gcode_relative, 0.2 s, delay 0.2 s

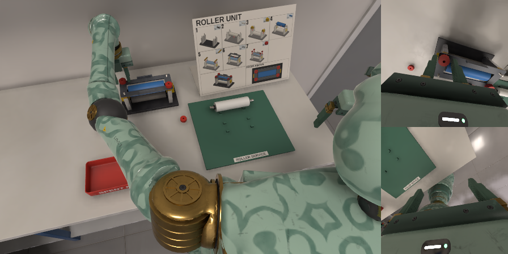R 350 -177 1067, 0 0 -100, -9 -100 0, 110. L 560 524 980, -1 0 -100, 36 -93 0, 35. Base. Camera -5 225 1584, 52 3 -85, 7 -100 0

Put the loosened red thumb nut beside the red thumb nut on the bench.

T2 G91 G1 X0.0 Y0.0 Z0.0 A-0.2 B0.2 C-0.1 S34.8
